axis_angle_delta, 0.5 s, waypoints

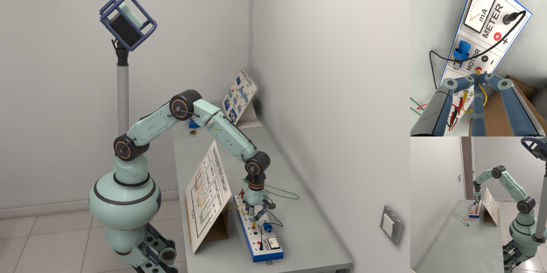R 445 -352 85, -3 0 -100, -100 5 3, 0, tips 0 -9 146, 7 4 147, -7 4 147. Base. Camera 150 -1453 1054, 9 88 -47, 99 -13 -4

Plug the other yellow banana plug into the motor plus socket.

position: 0.0 -0.1 -0.8; rotation: 0.47 0.86 -0.21 0.2; gripper: 0.0; thumb: 0.0 0.9 -0.4; index: -1.3 -0.8 -0.8; middle: 1.1 -0.6 -0.6
base: 0.0 0.0 0.0
